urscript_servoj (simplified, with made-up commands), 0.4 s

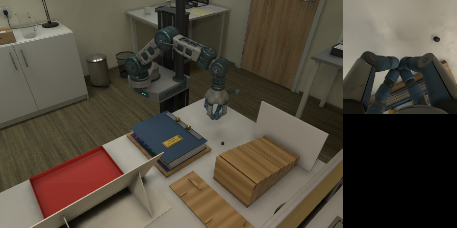R joints -35 -67 40 72 0 68 96, 94 559 856, 0 0 -100, 99 11 0, 8, tips 0 -15 156, 13 0 158, 0 12 157, -13 0 157. Torso joints 506. Base. Camera 929 1134 1597, -55 -59 -59, -72 69 -1
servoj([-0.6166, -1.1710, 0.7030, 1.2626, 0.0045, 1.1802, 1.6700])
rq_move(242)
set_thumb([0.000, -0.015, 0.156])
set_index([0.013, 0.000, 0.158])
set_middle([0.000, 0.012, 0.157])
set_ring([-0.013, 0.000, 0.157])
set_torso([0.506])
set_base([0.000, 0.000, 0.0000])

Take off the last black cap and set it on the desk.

servoj([-0.7637, -1.1384, 0.8680, 1.1206, 0.0018, 1.1522, 1.7858])
rq_move(255)
set_thumb([0.000, -0.007, 0.153])
set_index([-0.001, 0.002, 0.150])
set_middle([0.001, 0.004, 0.153])
set_ring([0.002, 0.002, 0.148])
set_base([0.000, 0.000, -0.0002])
